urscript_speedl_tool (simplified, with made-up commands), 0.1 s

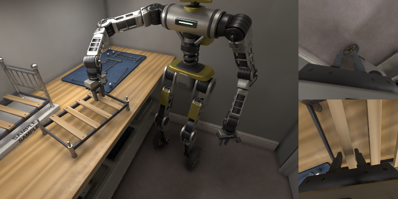R -271 560 742, 1 100 0, -56 0 -83, 39. L 491 918 703, 0 100 0, -99 0 -12, 30. Base. Camera 1430, 0 62 79, 100 0 0

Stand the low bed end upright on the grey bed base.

right: speedl(in_tool([-0.057, -0.125, -0.052, 0.02, 0.00, -0.18]), a=5)
right: rq_move(165)
left: speedl(in_tool([0.000, 0.000, 0.000, 0.00, 0.00, 0.00]), a=5)
left: rq_move(185)
set_base([0.000, 0.000, 0.00])
